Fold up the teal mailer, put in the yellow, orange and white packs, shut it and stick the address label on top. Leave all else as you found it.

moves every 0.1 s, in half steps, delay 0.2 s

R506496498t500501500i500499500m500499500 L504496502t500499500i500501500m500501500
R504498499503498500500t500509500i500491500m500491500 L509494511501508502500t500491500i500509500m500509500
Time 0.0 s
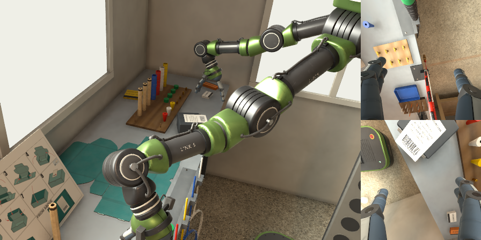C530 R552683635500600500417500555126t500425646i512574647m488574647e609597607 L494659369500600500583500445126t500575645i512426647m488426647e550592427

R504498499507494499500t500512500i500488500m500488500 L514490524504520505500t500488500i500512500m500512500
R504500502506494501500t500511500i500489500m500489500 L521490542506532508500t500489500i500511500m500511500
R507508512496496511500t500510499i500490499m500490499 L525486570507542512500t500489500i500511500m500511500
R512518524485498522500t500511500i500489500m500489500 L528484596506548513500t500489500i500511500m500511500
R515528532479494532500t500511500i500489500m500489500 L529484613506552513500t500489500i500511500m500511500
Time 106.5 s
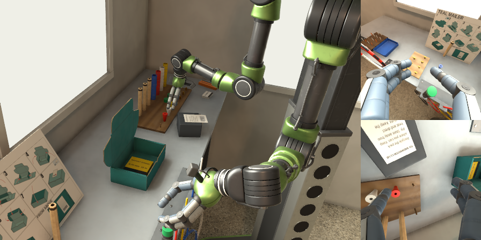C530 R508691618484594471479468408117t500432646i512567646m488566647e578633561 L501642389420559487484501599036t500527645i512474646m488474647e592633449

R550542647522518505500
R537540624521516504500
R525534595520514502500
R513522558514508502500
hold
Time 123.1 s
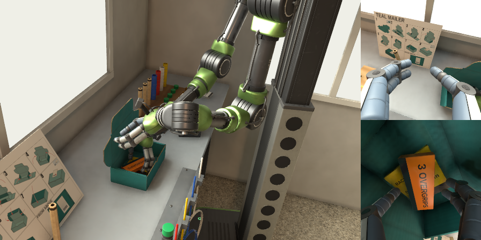C530 R472718530483597483569500428084t500450645i512555646m488549647e546622583 L466642463419559504505501600036t500527645i512474646m488474647e568633503

R501478502
R500458510490522500500
R500440523473550498500i500499500
R504430540460574498500
R511430558455586498500
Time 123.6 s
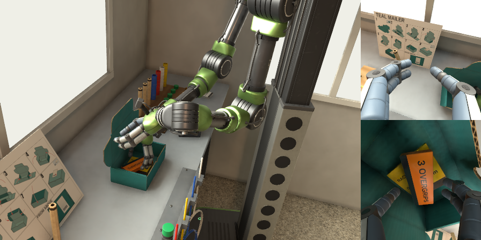C530 R472714531481596481564498424082t500450645i512550647m488549647e548623584 L466642463419559504505501600036t500527645i512474646m488474647e568633503

R518436570455590498500
R521442581456592496500
R526448587459594497500
R529452592462594497500
R533456596468594498500
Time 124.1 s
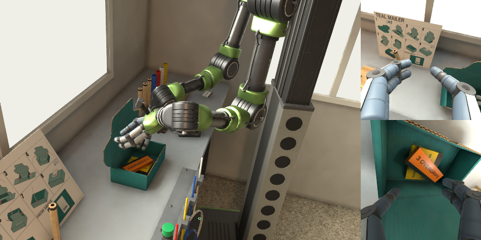C530 R474699544465588468506468406082t500450645i512549647m488549647e558630599 L466642463419559504505501600036t500527645i512474646m488474647e568633503

R534460601470596498500
R535464602472598497500
R537468604475598497500
R539470604478598497500
R539472604480598498500
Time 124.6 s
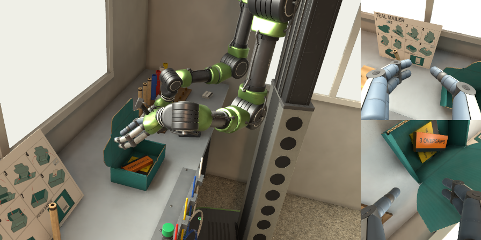C530 R481690567445582482440447440082t500450645i512549647m488549647e574633614 L466642463419559504505501600036t500527645i512474646m488474647e568633503

R541474606483600498500
R541476606486600498500
R542478607489602499500
R542482607489602499500
R542484607492602499500
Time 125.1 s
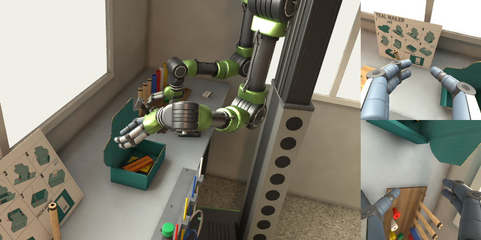C530 R489685588443582510418444496082t500450645i512549647m488549647e583633618 L466642463419559504505501600036t500527645i512474646m488474647e568633503

R542486607493602498500
R543488609496602498500
R544490610496602498500
R546494609497602500500
R547496611500602500500
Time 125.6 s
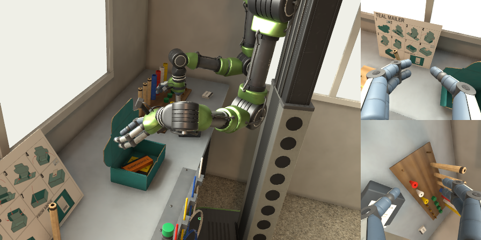C530 R498682612465584541439446558082t500450645i512549647m488549647e590632619 L466642463419559504505501600036t500527645i512474646m488474647e568633503

R547498611500600500500
R547500611501600502500
R550502611501602504500
R551504613502602506500
R553508614502602506500
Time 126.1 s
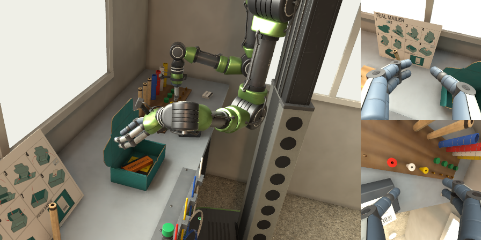C530 R509681639507585552502447585082t500450645i512549647m488549647e591632613 L466642463419559504505501600036t500527645i512474646m488474647e568633503

R554510613502600509500
R557514613502600512500
R560516613503600513500
R563520614502598516500
R564522613502598519500
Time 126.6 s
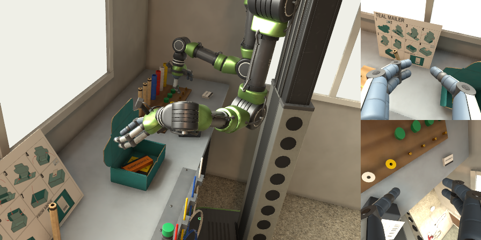C530 R520684660534586537559449563082t500450645i512549647m488549647e588633609 L466642463419559504505501600036t500527645i512474646m488474647e568633503

R569526612500598523500
R571528612500596526500
R576534611499596531500
R579540609500594536500
R583550608500584538500
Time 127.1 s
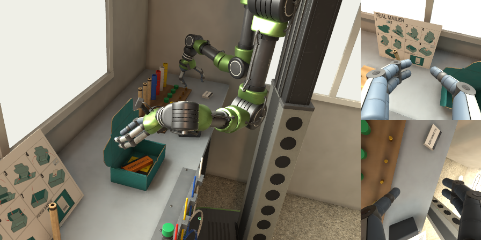C530 R534689683537592508592462505082t500450645i512549647m488549647e581633609 L466642463419559504505501600036t500527645i512474646m488474647e568633503

R588560607503568539500
R591574604506544536500
R590590600511520533500
R574594584514504524500
R550586563512498516500
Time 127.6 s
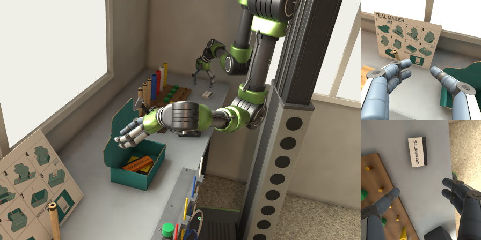C530 R553704708508600494589491455082t500450645i512549647m488549647e576633619 L466642463419559504505501600036t500527645i512474646m488474647e568633503

R527560537509496508500
R511532517
hold
hold
hold
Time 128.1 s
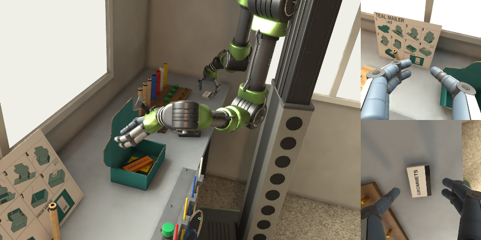C530 R560716716500600500590500456082t500450645i512549647m488549647e576633627 L466642463419559504505501600036t500527645i512474646m488474647e568633503

hold
R501512502501498502500t500505500i500496500m500496500
R501526502500496500500
R501532502500496500500t500505500i500496500m500496500
R502530499t500505500i500495500m500495500
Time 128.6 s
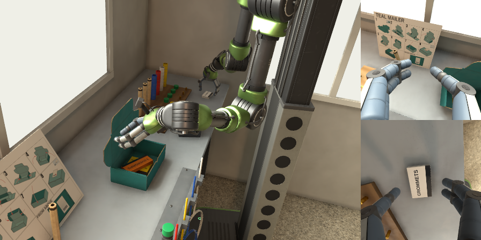C530 R560718717500600500590500457076t500453645i512547647m488546647e576633628 L466642463419559504505501600036t500527645i512474646m488474647e568633503

R502520499t500505500m500495500
Rt500505500i500495500m500495500
Rt500505500i500495500m500495500
Rt500505500i500495500m500495500
Rt500505500i500495500m500495500
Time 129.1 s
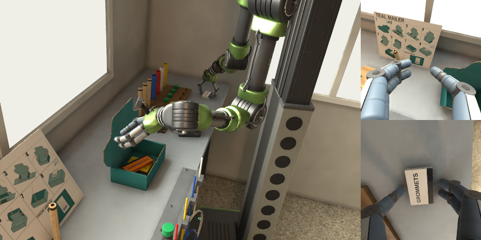C530 R560722717500600500591500458064t500460645i512541647m488540647e576632630 L466642463419559504505501600036t500527645i512474646m488474647e568633503

Rt500505500i500495500m500495500
Rt500505500i500495500m500495500
Rt500505500i500495500m500495500
Rt500505500i500495500m500495500
Rt500505500i500495500m500495500
